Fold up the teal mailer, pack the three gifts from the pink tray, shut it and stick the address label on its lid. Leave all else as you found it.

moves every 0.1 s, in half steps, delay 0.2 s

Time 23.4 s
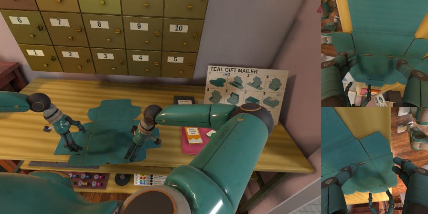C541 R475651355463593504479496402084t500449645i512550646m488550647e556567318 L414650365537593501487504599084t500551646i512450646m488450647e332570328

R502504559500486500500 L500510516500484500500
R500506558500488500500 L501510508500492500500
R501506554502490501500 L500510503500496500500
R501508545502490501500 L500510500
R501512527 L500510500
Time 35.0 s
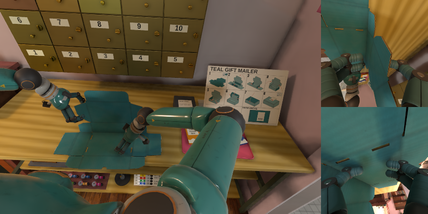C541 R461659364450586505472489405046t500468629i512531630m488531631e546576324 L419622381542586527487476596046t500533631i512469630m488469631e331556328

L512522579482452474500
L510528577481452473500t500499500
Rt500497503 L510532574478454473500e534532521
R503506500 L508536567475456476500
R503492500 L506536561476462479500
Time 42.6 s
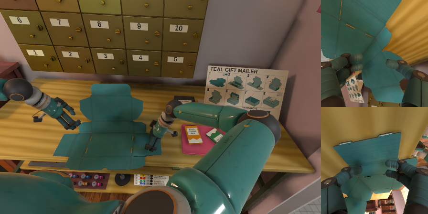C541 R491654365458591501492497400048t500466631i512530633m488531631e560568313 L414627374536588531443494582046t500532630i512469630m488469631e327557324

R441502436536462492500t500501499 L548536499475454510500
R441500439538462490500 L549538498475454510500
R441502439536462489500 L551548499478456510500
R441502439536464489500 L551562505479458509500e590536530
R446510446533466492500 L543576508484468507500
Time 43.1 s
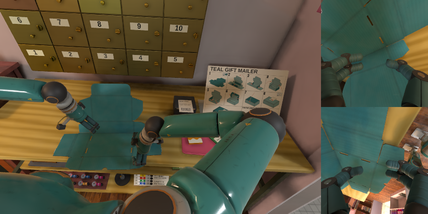C541 R475653348463591519527530408046t500468630i512531631m488531631e560568313 L427636372515597521413503550046t500532630i512469630m488469631e348563338

R456526457529472493500 L532582512
R469538471520482496500 L516576509
R485540487510492498500e489538501 L506552505
R497532497 L502532501
R501516498 L500522500
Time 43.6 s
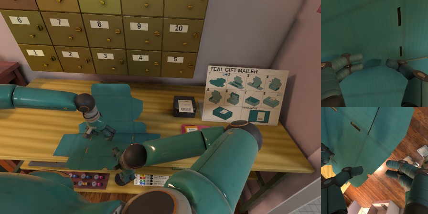C541 R462657335463587533553549431046t500468630i512531631m488531631e555582316 L437656373507599512404503529046t500532630i512469630m488469631e366575342

R502506501 L498518499i500500501
hold
hold
Li500499503
hold
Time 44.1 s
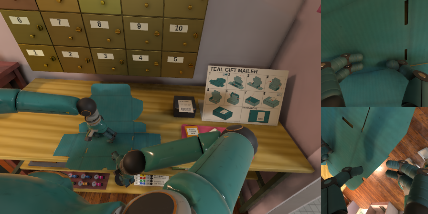C541 R462661335463586534553550432046t500468630i512531631m488531631e554585315 L437659374507599512404503529046t500533628i512469629m488469631e366577342

Lt500499502
Li500499504
R502498504 Lt500499503
Li500499504
hold
Li500498504
hold
Li500498504
R499500510
R498500517
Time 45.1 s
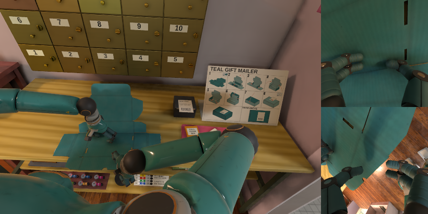C541 R462661335463586534553550432046t500468630i512531631m488531631e554584315 L437659374507599512404503529046t500532629i512469630m488469631e366577342

R499500526
R499496528 Li500497504
R500484521494500500500
R501472511489504501500
R504466514482516500500e496458517 Lt500499502
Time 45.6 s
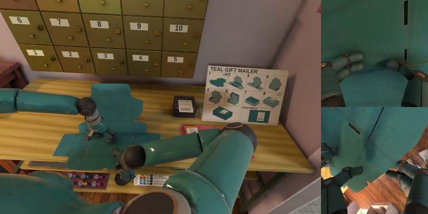C541 R462661340463586534553550432046t500468630i512531631m488531631e553583317 L437659374507599512404503529046t500532629i512469630m488469631e366577342

R506466521473528501500m500499499e490456521
R506468526467534501500i500497498e489460519 Li500496504
R507472532467536498500e486466520
R506474539470538498500i500496497m500496499e482472518 L497520497
R508478543474540496500i500495497
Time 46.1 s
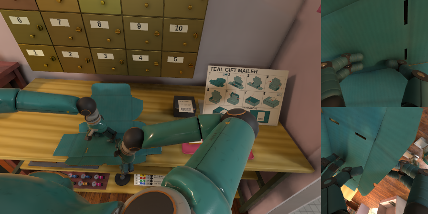C541 R463653344467592523539535415049t500468629i512534632m488534631e552573321 L437659374508599512404504529045t500532630i512469630m488469631e366577342

R508482546481542497500m500495499
R509488548487546497500i500495498 Li500496504
R511494549491548495500i500495498m500495499 Lt500501501
R512500547494546495500
R509508548497534497500i500496499m500495499
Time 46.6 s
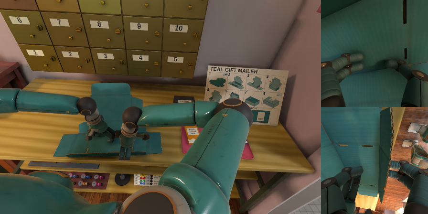C541 R466648354476596514503515401047t500468629i512532630m488533631e548569325 L437659374508599512404504529044t500531630i512469630m488469631e366577342

R507514548500520497500e482504511 Lt500502501i500495504
R503516539i500499500m500494498e482504511
R502516528e489506507
R503514515i500500501
Ri500500501
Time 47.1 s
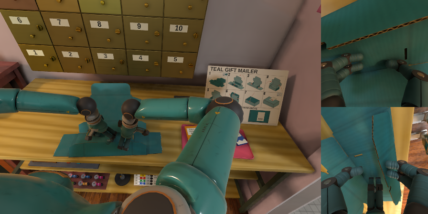C541 R467650365482597517478512403045t500468629i512529629m488532630e543570327 L438659374508599512404504529045t500532629i512470630m488469631e366577342

Ri500501501m500496500 Li500494504
Ri500501501
R502504504
R501500496 Lt500502501
R502494486500500500500i500501501m500497500 Li500493504
R500490469500492500500
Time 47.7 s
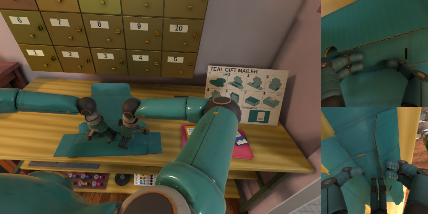C541 R467650366482597517478512403045t500468629i512530630m488530630e543571328 L438659374508599512404504529045t500532629i512470630m488469631e366577342

R497490458502482501500 Li500493505
R492496454504466501500m500500501 L495518496500500503500t500503502
R491502455506454502500
R498508456507452504500m500501501 Li500492505
R512510458507460504500m500501500e529492478
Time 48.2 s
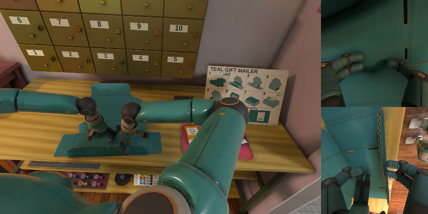C541 R466648356478596515496515401045t500468629i512531631m488529630e546569326 L438659374508599512404504528045t500532629i512470630m488469631e366577342

R550508469503478503500m500502500e547482464
R582508484496496502500e560476449
R597516501486510501500 Li500491505
R595518521480518502500
R587522537477516502500 Lt500502502
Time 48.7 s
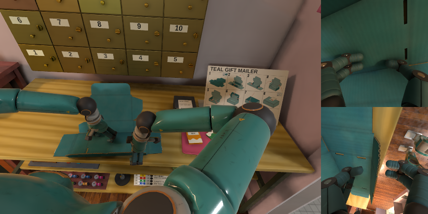C541 R478650348473596511517516403046t500468629i512531631m488530631e557566317 L438659374508599512404504528045t500532629i512470630m488469631e366577342

R571518556480510502500
R534510577489498501500
R497502592499490502500 Li500491505
R482506601502496501500 Li500490505
R485514598497508503500
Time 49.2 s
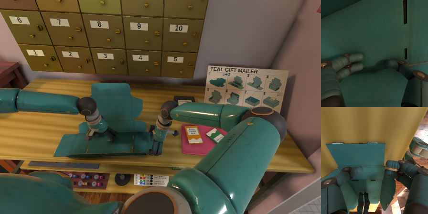C541 R495654362472596499510502401046t500468629i512531631m488531631e560566313 L438659374508599512404504528045t500532629i512469630m488469631e366577342

R492516580496512505500
R496514557497512503500
R498510530499508502500
R499504510500504500500
Li500490505
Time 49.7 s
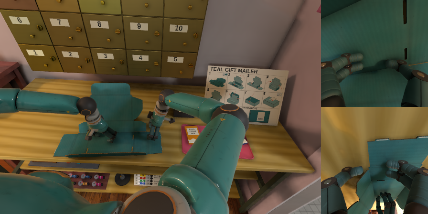C541 R492657383469595498504500400046t500468629i512531631m488531631e547574324 L437659374508599512404504529045t500532629i512469630m488469631e366577342

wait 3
R502502501
hold
Li500489505
hold
hold
R492502509500498506500
R483502517500496513500
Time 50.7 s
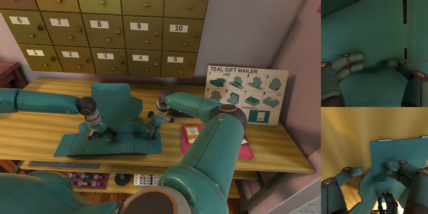C541 R492657383469595499503500400046t500468629i512531631m488531631e546574324 L437659374508599512404504529045t500531629i512469630m488469631e366577342

R470504514499498520500
R459502505499498526500
R466498487500498521500
R484494470501496511500e523496485
R496492462507486498500
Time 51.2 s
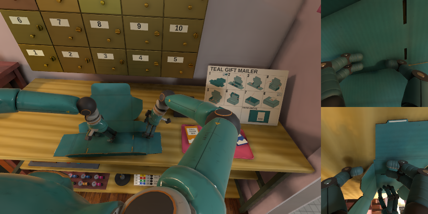C541 R485658385454589498505500400046t500468629i512531631m488531631e544579325 L437659374508599512404504529045t500531629i512469630m488469631e366577342

R502492457513474488500
R503492463518464482500
R500494469520458477500 Lt500503502
R498494475519456474500
R494494479521456476500t500501500
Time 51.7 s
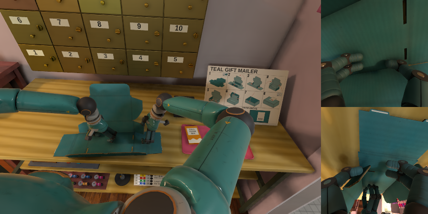C541 R484655375462592498527510404046t500467630i512531631m488531631e550575322 L437659374508599512404504529045t500531629i512469630m488469631e366577342

R490496487521456479500
R484496491521456481500
R467498495521464484500t500501500 Li500489506
R453500502520476486500
R450506512515488489500
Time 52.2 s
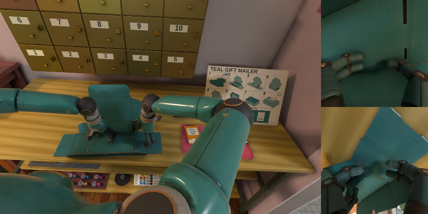C541 R482654370481598506566518427046t500468630i512531631m488531631e548569324 L437659374508599512404504529045t500531629i512469630m488469631e366577342

R453510521509496492500 Li500488506
R463510521505498497500
R474508518e471502515
R488504511
Rt500499500 Lt500504502
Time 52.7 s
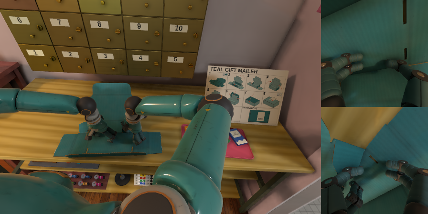C541 R470655374487598515573520435045t500469630i512531631m488531631e538570330 L437659374508599512404504529045t500531630i512469630m488469631e366577342

Li500488505
hold
R502502501
R510498495
R522496487t500499499
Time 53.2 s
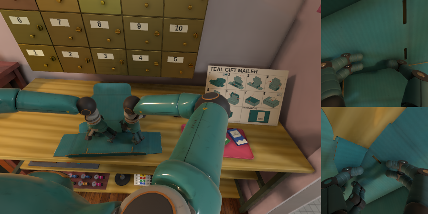C541 R469656375487598515573520435045t500468630i512531631m488531631e536570331 L437659374508599512404504529045t500532630i512469631m488469631e366577342

R540494481495502503500
R551492480488506508500
R554496489481514513500
R551502499477524515500t500500501
R539504504477538515500
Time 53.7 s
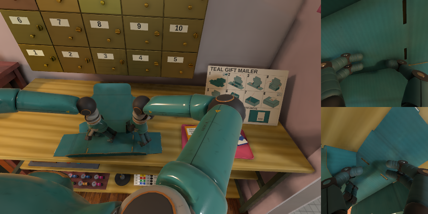C541 R478654370483598510570519431046t500467629i512531631m488531631e544568327 L437659374508599512404504529045t500532630i512469631m488469631e366577342

R527506499477548515500
R531504492480552512500
R540504484481554507500
R543506471481554507500
R539510457482550506500e538488464
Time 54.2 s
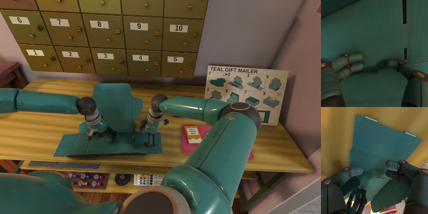C541 R488654369473596500534509407046t500467630i512531631m488531631e552570321 L437659374508599512404504529045t500532630i512469631m488469631e366577342

R520516440489532504500
R493518434495510506500
R471514454498502517500
R456504486498500527500
R461498512498498527500
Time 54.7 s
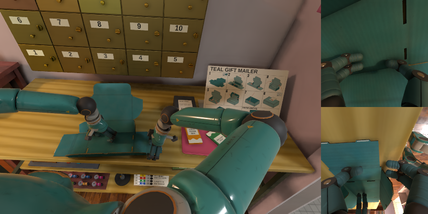C541 R493658355466594498505500400046t500467630i512531631m488531631e561568312 L437659374508599512404504529045t500532630i512469631m488469631e366577342

R472494529499500520500
R486492544499504504500
R493492554496510489500
R490492557490520478500
R481494553482530474500
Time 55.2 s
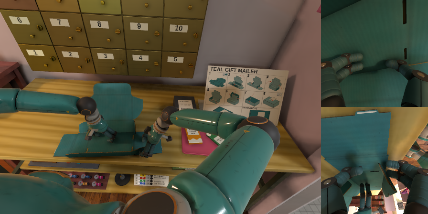C541 R485656361453588498503499400047t500467630i512531631m488532631e560573313 L437659374508599512404504529045t500532630i512469631m488469631e366577342

R473496540480538475500
R468500525478542473500m500498499
R467502508478546473500e441482544
R466502494481548476500
R463504482484542479500
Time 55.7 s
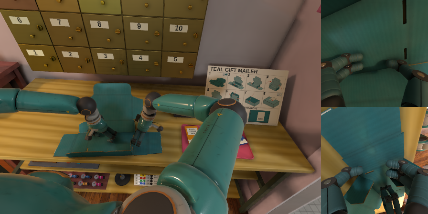C541 R479655371473596493469485406046t500467630i512531631m488531630e545571326 L437659374508599512404504529045t500532630i512469631m488469631e366577342

R458504475489534482500
R464506477492520491500 Lt500503502
R474506481m500500501
R488504490m500501501 Li500488505
R497502497
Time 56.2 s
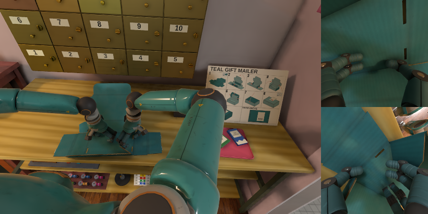C541 R469656366485598489441482421046t500467630i512531631m488530630e534568333 L437659374508599512404504529045t500532630i512469631m488469631e366577342

Ri500501500
hold
hold
R509500508
R520498517502498501500
R532498525503488505500
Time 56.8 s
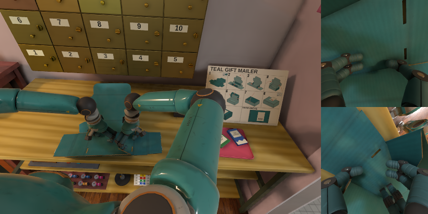C541 R468656365485598488441482421046t500467630i512531631m488531631e533568333 L437659374508599512404504529045t500532630i512469631m488469631e366577342

R539498528508478509500
R539498523513468516500
R533498517514460520500
R527500505517458520500
R523500498520460520500
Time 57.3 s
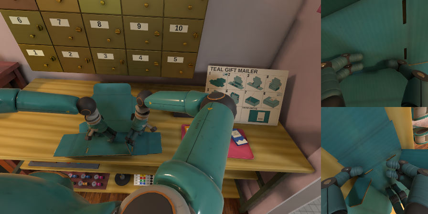C541 R477655370477597492459483410047t500467630i512531631m488531631e540569330 L437659374508599512404504529045t500532630i512469631m488469631e366577342

R522502490517468517500
R520504488511480515500
R512502495505490510500
R504502498
R500502500500500500500
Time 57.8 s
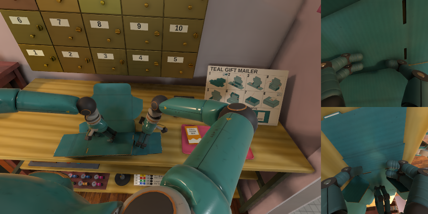C541 R483655369464593497488492401047t500467630i512531631m488531631e551571322 L437659374508599512404504529045t500532630i512469631m488469631e366577342

hold
R500498503 L497516495
R500478506 L497500492i500488504
R499454507 L493484486500504500500
R494428510498506499500 L476480482501522496500i500495502
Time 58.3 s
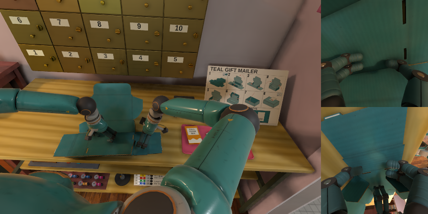C541 R483655369464593497489492401047t500467630i512531631m488531631e552571321 L437659374508599512404504529046t500532630i512468631m488469631e366577342

R485416511498516496500e498446506 L456480481503538490500t500497499i500508498m500502500e431476483
R471434509497534492500 L444492479503546487500t500493497i500513496m500504499
R459464505493550489500 L443500480502548486500t500491496i500513496m500506498
R453492502493556489500 L445506482502548486500
R452500501493558489500 L446502486505546485500t500503501i500499500m500497501
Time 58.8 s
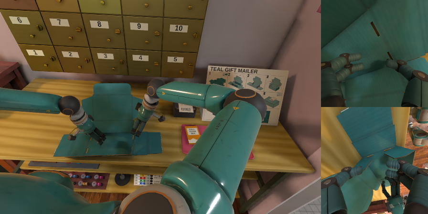C541 R479637372467595502470492405047t500467630i512531631m488531631e551560322 L428655369518598510417510555043t500530630i512468632m488471630e353573339

R453506499493558489500 L448500487505546488500t500506502
R453506499495558488500 L450498491505548491500
R452510501495558488500 L453496497507550495500
R451520502493556489500 L456494502510550501500t500501500
R455546506494548492500 L462492504511548502500
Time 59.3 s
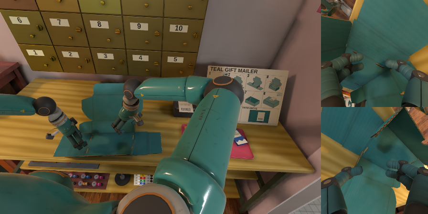C541 R466637372482598511425493434047t500467630i512531631m488531631e540557330 L414654366532595503450514586044t500532630i512469631m488470631e335572330

R460572510495536493500e433536526 L462490507513548503500
R470584511498520496500 L463490513515548505500
R480582512 L465494520515544505500e493486496
R491564508 L472508542510526503500
R499542502 L479522564
